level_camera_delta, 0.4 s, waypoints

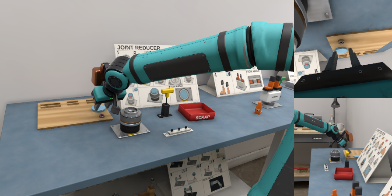R -148 352 763, -37 77 52, -82 0 -58, 35. Camera 1258, 3 37 93, 100 -8 0

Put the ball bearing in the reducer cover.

R500528501
